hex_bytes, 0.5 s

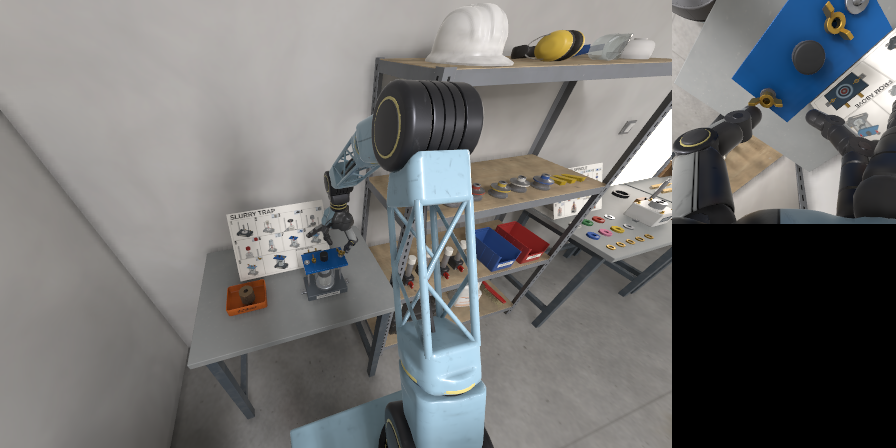R 9 648 706, 0 100 0, -84 0 55, 54, tips 0 -40 176, 30 123 158, 0 38 178, -30 121 161. Camera 1657, 0 61 79, 100 0 0

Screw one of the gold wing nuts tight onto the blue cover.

9E1967802800800800A4E80080080080080E7F180080080080080A7F6
